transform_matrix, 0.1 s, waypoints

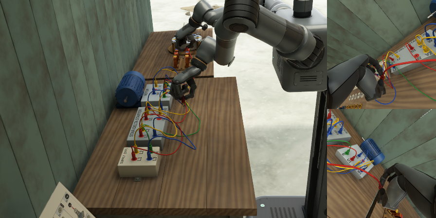R 514 -372 222, -1 -25 -97, 99 10 -3, 0, tips 15 34 107, 25 56 110, 6 45 63, -14 43 56. L 493 125 191, 3 22 -98, -94 -33 -10, 0, tips 16 -34 107, 25 -56 110, 6 -45 63, -14 -43 56. Base. Camera 361 1353 814, 15 -87 -47, -99 -12 -10
right matrix: -0.101 0.995 -0.009 0.514 0.964 0.095 -0.249 -0.372 -0.246 -0.034 -0.969 0.222; gripper: 0.000; thumb: 0.015 0.034 0.107; index: 0.025 0.056 0.110; middle: 0.006 0.045 0.063; ring: -0.014 0.043 0.056
left matrix: 0.348 -0.937 0.026 0.493 -0.917 -0.334 0.220 0.125 -0.198 -0.100 -0.975 0.191; gripper: 0.000; thumb: 0.016 -0.034 0.107; index: 0.025 -0.056 0.110; middle: 0.006 -0.045 0.063; ring: -0.014 -0.043 0.056
base: 0.000 0.000 0.000

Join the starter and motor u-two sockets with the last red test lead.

right matrix: -0.120 0.992 -0.029 0.523 0.976 0.113 -0.187 -0.361 -0.183 -0.051 -0.982 0.228; thumb: 0.022 0.057 0.093; index: 0.023 0.033 0.092; middle: 0.006 0.045 0.064; ring: -0.013 0.041 0.057
left matrix: 0.354 -0.935 0.032 0.507 -0.925 -0.344 0.162 0.116 -0.141 -0.087 -0.986 0.192; thumb: 0.019 -0.045 0.102; index: 0.024 -0.044 0.102
base: 0.000 0.000 0.001
